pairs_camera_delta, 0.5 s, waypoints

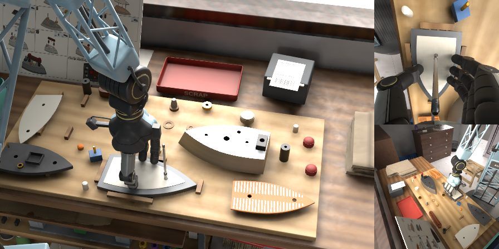R -118 102 1369, 3 70 71, 21 -70 68, 62, tips 0 -43 176, 30 42 178, 0 41 178, -30 38 178. Base. Camera 1088, -2 -71 -71

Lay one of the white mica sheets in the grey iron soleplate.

position x=+0 y=+2 z=+1 rotation rx=+0.1 ry=+0.1 rz=-0.1 grip=+13 thumb thumb_x=+0 thumb_y=-7 thumb_z=+0 index index_x=+0 index_y=+6 index_z=+0 middle middle_x=+0 middle_y=+7 middle_z=+0 ring ring_x=+0 ring_y=+9 ring_z=+0 | base forward=+0 left=+0 turn_left=+0.0
